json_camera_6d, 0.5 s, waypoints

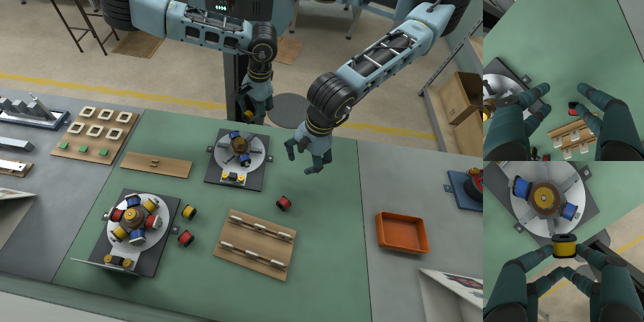R 40 -152 722, -3 50 86, -69 -63 34, 27, tips 18 -20 130, 19 23 131, -19 6 127, -19 -5 126. L 167 -4 629, 0 53 85, 66 64 -40, 38, tips 19 27 131, 19 -27 131, -19 -27 131, -19 27 131. Base. Camera 647, 0 -53 -85
{"right": {"position": [0.040, -0.152, 0.722], "rotation": [-0.719, 0.587, -0.371, -0.694, -0.634, 0.342], "gripper": 0.027, "thumb": [0.018, -0.020, 0.130], "index": [0.019, 0.023, 0.131], "middle": [-0.019, 0.006, 0.127], "ring": [-0.019, -0.005, 0.126]}, "left": {"position": [0.167, -0.004, 0.629], "rotation": [0.755, -0.558, 0.344, 0.656, 0.643, -0.397], "gripper": 0.038, "thumb": [0.019, 0.027, 0.131], "index": [0.019, -0.027, 0.131], "middle": [-0.019, -0.027, 0.131], "ring": [-0.019, 0.027, 0.131]}, "base": [0.000, 0.000, 0.000]}

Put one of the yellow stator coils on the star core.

{"right": {"position": [0.068, -0.118, 0.783], "rotation": [-0.647, 0.645, -0.407, -0.762, -0.569, 0.310], "gripper": 0.012, "thumb": [0.018, 0.002, 0.120], "index": [0.019, -0.014, 0.113], "middle": [-0.019, -0.014, 0.115], "ring": [-0.019, 0.015, 0.114]}, "left": {"position": [0.166, -0.004, 0.629], "rotation": [0.755, -0.558, 0.343, 0.656, 0.643, -0.396], "gripper": 0.039, "thumb": [0.019, 0.027, 0.132], "index": [0.019, -0.027, 0.131], "middle": [-0.019, -0.027, 0.131], "ring": [-0.019, 0.027, 0.131]}, "base": [0.000, 0.000, 0.000]}
